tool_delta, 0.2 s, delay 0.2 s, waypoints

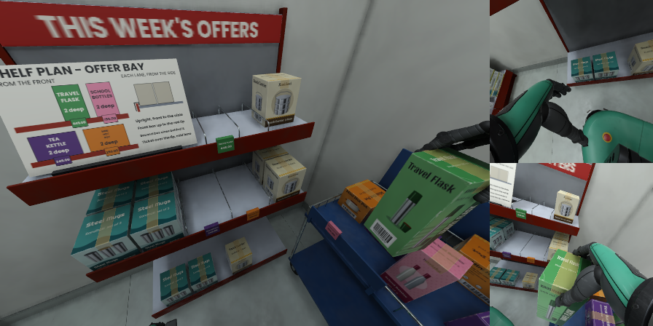R 378 193 230, -41 91 10, -19 -18 97, 88, tips 15 -8 124, 21 98 126, 4 92 126, -13 92 122, -28 94 107. L -257 802 64, 31 95 -4, 71 -26 -66, 96, tips 15 12 123, 21 -106 124, 4 -106 125, -12 -107 122, -28 -104 102. Base. Head 0 36. Camera 1428, 0 61 79, 100 0 0

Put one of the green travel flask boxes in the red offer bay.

R500501500501500499485t500522503i499488502m501489499r500496500l500501499 L500500500 B504508516 E501501
